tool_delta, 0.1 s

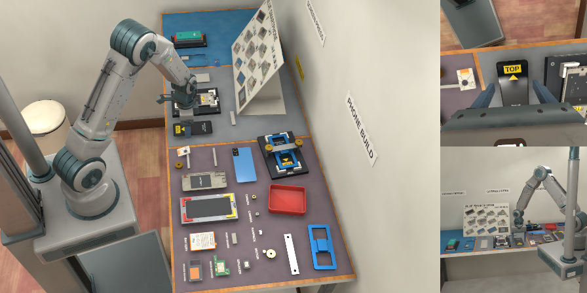R -118 1211 1058, 0 100 0, -11 0 99, 82. Base. Camera 1238, 0 78 62, 100 0 0

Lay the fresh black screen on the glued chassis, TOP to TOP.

R500500507500500500500 B500500500
